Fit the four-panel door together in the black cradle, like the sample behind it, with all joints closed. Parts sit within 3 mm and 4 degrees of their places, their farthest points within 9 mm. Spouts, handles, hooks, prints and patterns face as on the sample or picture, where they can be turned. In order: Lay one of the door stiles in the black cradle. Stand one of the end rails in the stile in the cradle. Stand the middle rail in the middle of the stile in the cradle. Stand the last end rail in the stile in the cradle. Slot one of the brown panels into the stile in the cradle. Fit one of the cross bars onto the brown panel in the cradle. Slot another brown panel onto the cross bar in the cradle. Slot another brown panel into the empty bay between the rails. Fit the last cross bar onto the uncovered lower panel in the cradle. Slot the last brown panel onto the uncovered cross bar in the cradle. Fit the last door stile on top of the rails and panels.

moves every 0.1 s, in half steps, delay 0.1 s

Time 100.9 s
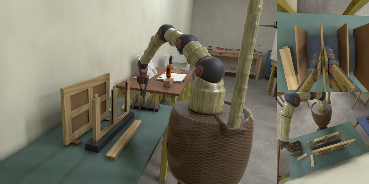C516 R515629679506598521597499475005e545501585

hold
hold
R502474496
R502452496
R502436490
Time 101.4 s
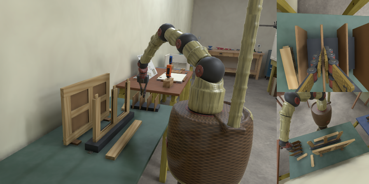C516 R515625679506598521597500475005e545498584

R502434475
R502426455499500497500
R499416438498502495500
R492412429496502489500
R487412425495502482500
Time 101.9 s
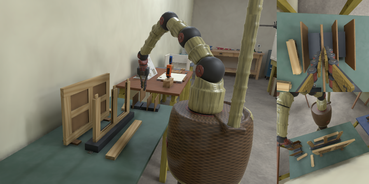C516 R515607667509597520597496474005e545480574

R480414426492504479500
R474418425493504477500
R468420425493504477500
R464422423493504475500
R458424422492504474500
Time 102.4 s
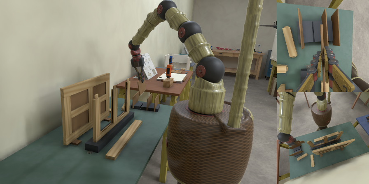C516 R508587648528595515593477472005e538469560

R453430423491504476500
R450434421491504476500
R448438420491504476500
R443442420491504476500
R441446420491502476500
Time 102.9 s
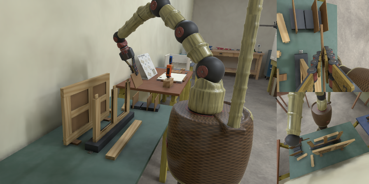C516 R494571628548588508585456472005e527468551

R437450420491502476500
R435454419492504479500
R431460417493504482500
R429466418494504484500
R424472425496504489500
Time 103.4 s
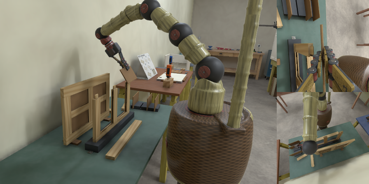C516 R477560608562578502576440473005e513474544

R422480433
R430488450
R444494469
R470496484
R492498494
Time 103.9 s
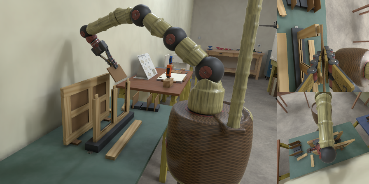C516 R461558597564577500574438473005e504482541

hold
hold
hold
hold
hold
